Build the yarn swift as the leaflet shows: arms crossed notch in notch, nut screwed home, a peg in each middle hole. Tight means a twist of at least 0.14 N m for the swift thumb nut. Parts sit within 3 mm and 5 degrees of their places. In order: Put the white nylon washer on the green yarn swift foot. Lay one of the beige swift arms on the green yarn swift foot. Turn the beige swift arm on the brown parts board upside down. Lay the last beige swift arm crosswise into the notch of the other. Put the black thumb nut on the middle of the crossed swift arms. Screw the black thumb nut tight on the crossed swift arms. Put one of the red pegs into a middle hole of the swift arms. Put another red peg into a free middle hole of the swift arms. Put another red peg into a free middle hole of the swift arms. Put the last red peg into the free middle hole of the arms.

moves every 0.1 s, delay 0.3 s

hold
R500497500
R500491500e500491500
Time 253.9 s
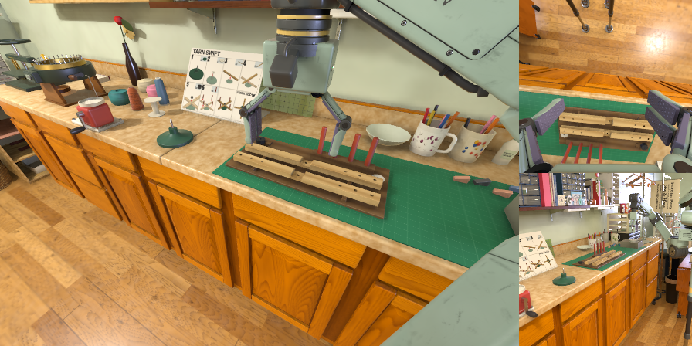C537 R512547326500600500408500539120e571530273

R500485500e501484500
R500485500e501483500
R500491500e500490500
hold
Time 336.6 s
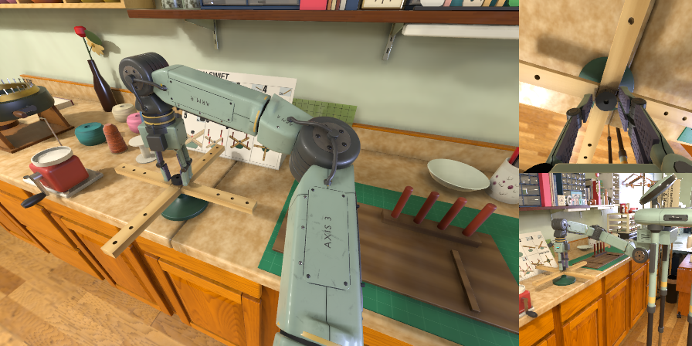C537 R446589361500600500600500500042e525552325

R500499500500445500500
R500500500499444500500e500501500
R501501500500444500500e501497499
R501500500500444500500
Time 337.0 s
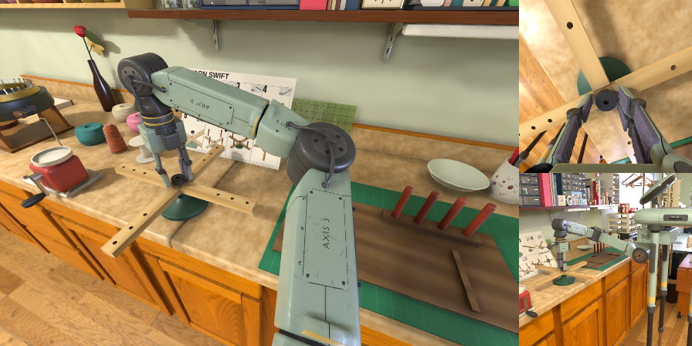C537 R446589361501600501566499575042e525554326

R500500500500445500500e500502501
R500500500500444500500e500496499
R500500500500444499500
R500500500500445500500e499499500
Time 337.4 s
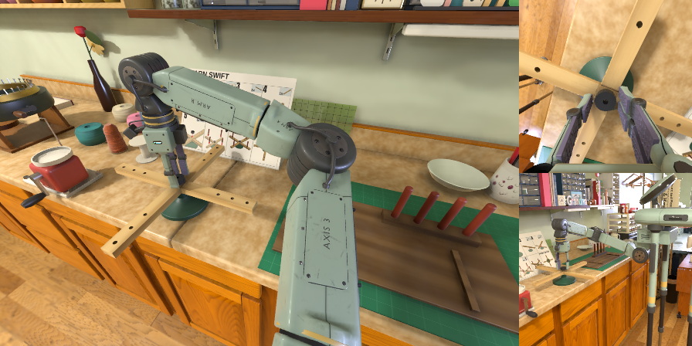C537 R446589361500600501499499600042e525555326

R500500501499444500500e500497499
R501499500500445500500
R500500500500444500500e499502501
R500501501500445500500e500497499
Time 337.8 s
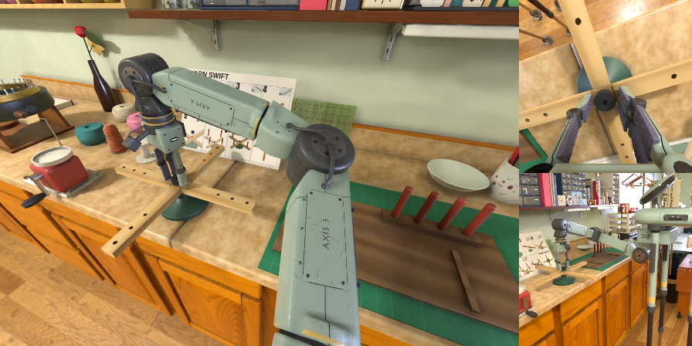C537 R446590361500600500418500557042e525555326

R500500500500444500500
R500500500500448500500
R500500500500468500500
R500500500500489499500
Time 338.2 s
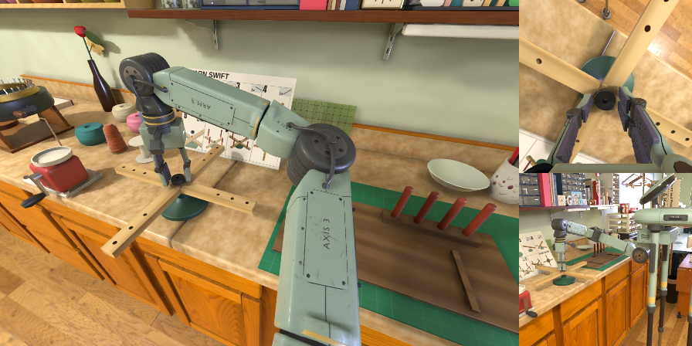C537 R446590361500600500403500477042e525554326

hold
R500500500500500500500
hold
R500500500500500500487
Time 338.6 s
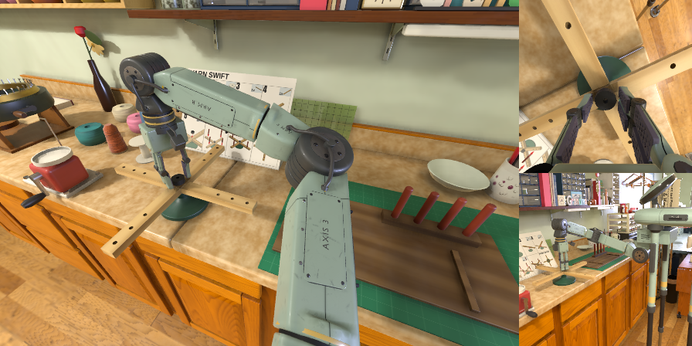C537 R446589361500600500425500434042e524557327

hold
R500500501500504500500
R500501501500525501500
R500501500500546501500
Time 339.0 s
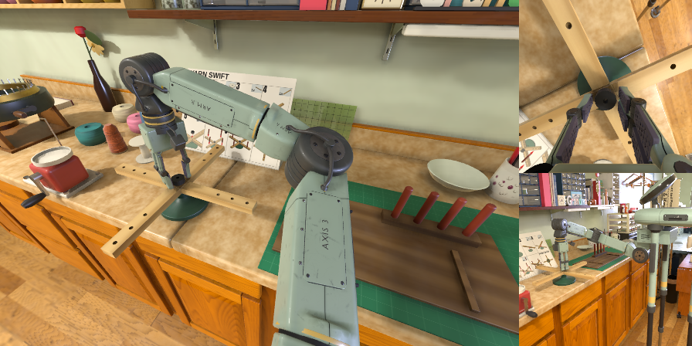C537 R446589361500600500425500433042e524557327

R500501500500556500500
R500501499500557500495
R500501499500558500500
R499501500500557500500
